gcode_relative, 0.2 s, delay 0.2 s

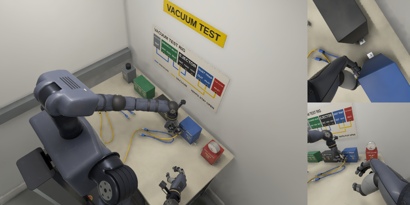R 350 -233 134, 21 71 -67, 98 -16 13, 26, tips 15 26 125, 24 67 125, 6 68 125, -10 40 66, -21 39 60. L 581 -61 55, 2 -72 -69, 9 -69 72, 7, tips 12 -35 125, 23 -57 126, 7 -56 125, -10 -42 56, -22 -42 51. Base. Camera 13 -461 1246, 41 46 -79, 75 -66 1

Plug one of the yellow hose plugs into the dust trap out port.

T1 G91 G1 X0.0 Y0.0 Z0.0 A0.0 B0.0 C0.0 S25.9
T2 G91 G1 X-0.3 Y-0.1 Z0.4 A0.0 B0.0 C0.0 S0.0
